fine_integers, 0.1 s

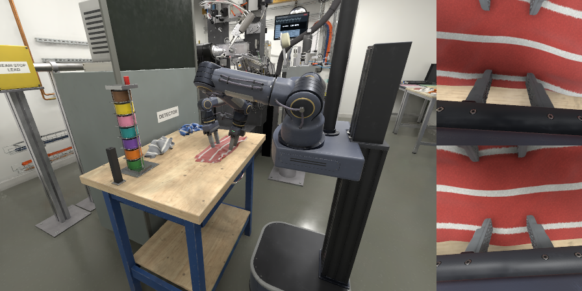R 513 -33 836, -24 0 -97, 0 100 0, 52. L 408 -40 836, 24 0 -97, 0 -100 0, 52. Base. Camera 20 907 1247, 42 -83 -37, -90 -44 -3
51274,-3275,83619,40,-28989,-18,5216,40799,-3978,83576,31177,-36,3847,5162,0,0,0

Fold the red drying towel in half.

51247,-3702,83344,41,-28980,-15,4240,40746,-4379,83418,31162,-49,3803,4355,-2,-1,-1
